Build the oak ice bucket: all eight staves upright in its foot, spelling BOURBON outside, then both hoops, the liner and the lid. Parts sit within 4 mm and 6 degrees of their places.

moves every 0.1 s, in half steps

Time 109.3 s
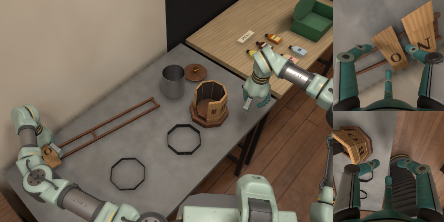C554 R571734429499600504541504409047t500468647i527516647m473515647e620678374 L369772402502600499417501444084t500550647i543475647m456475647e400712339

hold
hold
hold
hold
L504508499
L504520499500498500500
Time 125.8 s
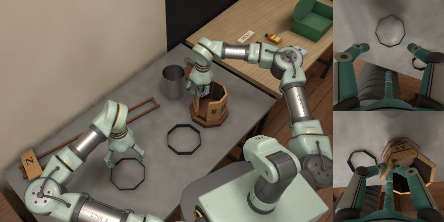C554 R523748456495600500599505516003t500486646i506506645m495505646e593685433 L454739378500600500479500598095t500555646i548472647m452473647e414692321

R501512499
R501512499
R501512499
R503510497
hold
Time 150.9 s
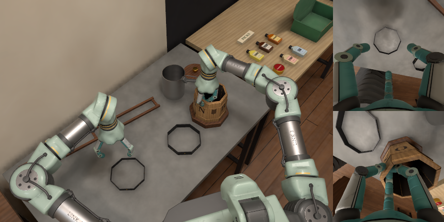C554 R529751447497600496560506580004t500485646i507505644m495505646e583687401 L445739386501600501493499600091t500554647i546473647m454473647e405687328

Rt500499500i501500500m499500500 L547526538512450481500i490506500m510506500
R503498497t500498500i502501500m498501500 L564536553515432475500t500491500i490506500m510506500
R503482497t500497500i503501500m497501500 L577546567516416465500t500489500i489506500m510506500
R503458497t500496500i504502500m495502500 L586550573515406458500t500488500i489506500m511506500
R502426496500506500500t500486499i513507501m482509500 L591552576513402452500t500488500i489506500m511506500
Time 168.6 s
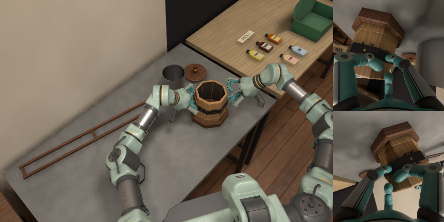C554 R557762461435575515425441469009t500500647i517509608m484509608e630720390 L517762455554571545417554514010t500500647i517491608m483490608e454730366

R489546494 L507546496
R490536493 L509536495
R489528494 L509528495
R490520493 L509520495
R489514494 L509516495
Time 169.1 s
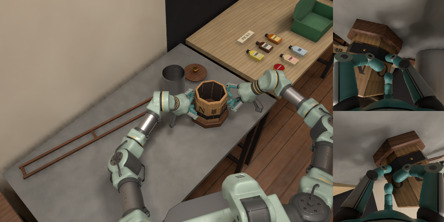C554 R557770461435575515425441469009t500500647i517509608m484509608e629725390 L517769455554571545417554514010t500500647i517491608m483490608e455735365

hold
Lt500494496
R489498494
hold
L510498496
R492496494t500505498 L507496496t500496498
R502488496 L497490494
R514476498 L485480490
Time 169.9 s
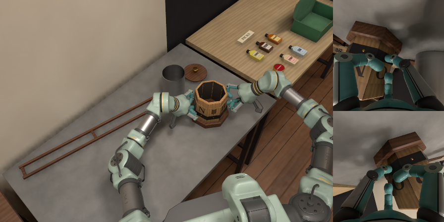C554 R557771461435575515426441469010t500501646i517509608m484509608e629725390 L517770455554571545417554514010t500499646i517491608m483490608e455736364

R528448501t500504498 L464470476
R537420501 L444466462t500498499
R530390499t500496502 L438474440t500503502
R514372498t500495502 L444484429t500504503
R503370497 L458494432t500504502
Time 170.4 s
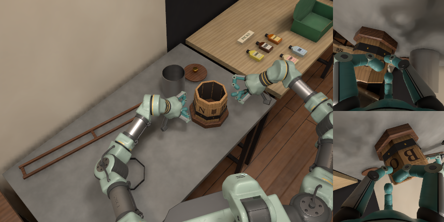C554 R563755462434574514426441468011t500502646i517509608m484509608e632717389 L508765447554571545417554514011t500498646i517491608m483490608e442736359

R500380497t500498501 L472496450
R500408497 L485498470
R500434497
R499464496
hold
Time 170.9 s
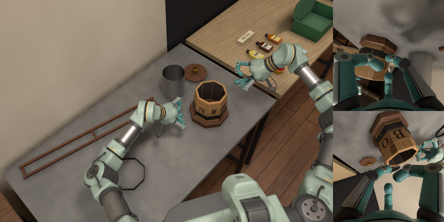C554 R563736462435574514426441468009t500500647i517509608m484509608e631708391 L504765441554571545417554514010t500500646i517491608m483490608e435738355

hold
R497496497
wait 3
L497498497
R496496496
L496496498
L497496497
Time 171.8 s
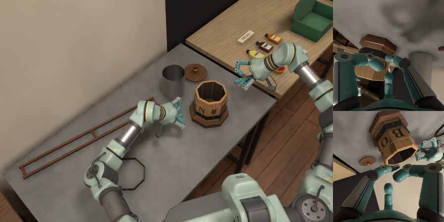C554 R563736462434574514426441468009t500500647i517509608m484509608e631708391 L504765441554571545417554515010t500500646i517491608m483490608e435738355

hold
hold
B500500501
B500497506
B501493515
B502487526
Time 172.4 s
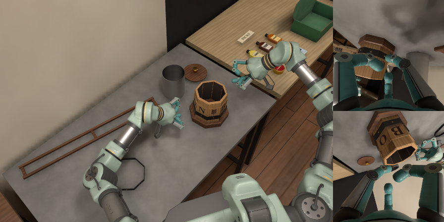C554 R559736463434574513427441466009t500500647i517509608m484509608e630708393 L501765440553571547417554512010t500500646i517491608m483490608e435738354

B504482537
B505477548
B506472558
B507468567
B508465574
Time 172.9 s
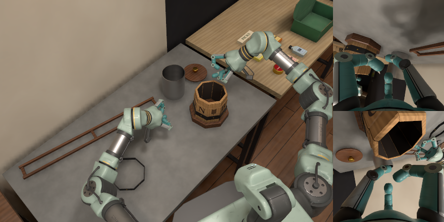C554 R537736471433574500434441453009t500500647i517509608m484509608e621708414 L484765438543571556416554496010t500500646i517491608m483490608e436738342

B508463579
B509461583
B509459586
B510459587
B509459586
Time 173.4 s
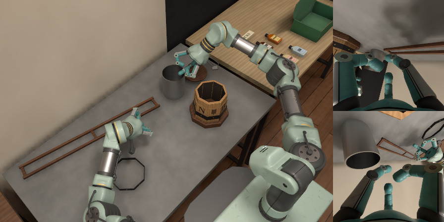C554 R501736475436574481451441436009t500500647i517509608m484509608e598708444 L460765428525571566421554472010t500500646i517491608m483490608e441738322

B510460584
B509462581
B508465575
B507468568
B506471560
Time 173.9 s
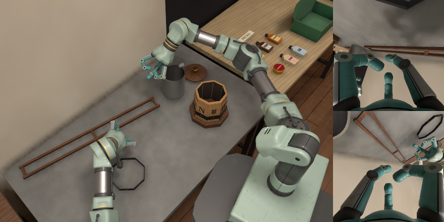C554 R469736470443574465469441426009t500500647i517509608m484509608e570708465 L441765413508571570430554453010t500500646i517491608m483490608e451738305

B505476551
B503481540
B502486529
B501491518
hold
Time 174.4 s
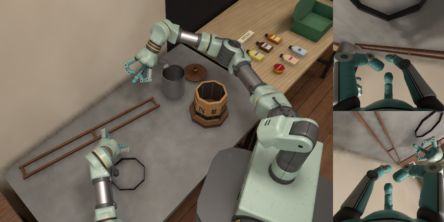C554 R456736465447574458478441423009t500500647i517509608m484509608e554708472 L435765406500571571436554445010t500500646i517491608m483490608e457738298

hold
hold
hold
hold
R501504480504498499500 L512492486494500500500
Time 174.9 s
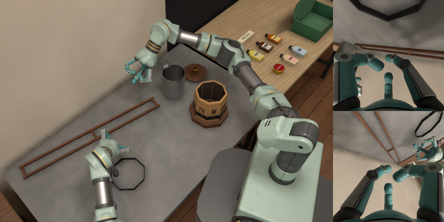C554 R456736465447574458478441423009t500500647i517509608m484509608e554708472 L435765406500571570436554445010t500500646i517491608m483490608e457738298

R498510458509496495500 L525484471489500500500
R494520418517490489500 L545470446480500499500
R492530387524486485500 L563462427472500499500
R488538362529482481500 L579452412465500500500
R488544351532482478500 L586448402459500500500
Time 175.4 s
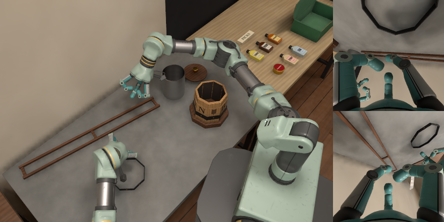C554 R454742446458584466480455413009t500500647i517509608m484509608e550707471 L446759393499582557436544437010t500500646i517491608m483490608e454730292

R488544348533480477500 L590446398458500499500
R487546347533480477500 L592446396458500499500
R487546347530478477500 L593446398456500497500
R487546347529478475500 L592446396455500499500
R489546345528478474500 L593446398455500499500
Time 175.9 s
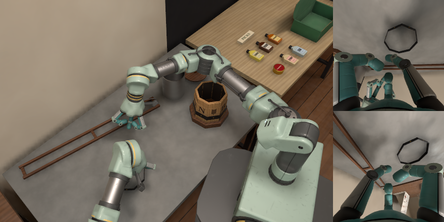C554 R452753414478596481488478403009t500500647i517509608m484509608e530703459 L464749371499595530437523426010t500500646i517491608m483490608e452712287

R488548348528478474500 L593448398455502499500
R488548351528480474500 L587450403458502499500
R490552361525480477500 L580454413462502498500
R490560382520484481500 L563464432470500498500
R494568409516486485500 L548474452479500498500
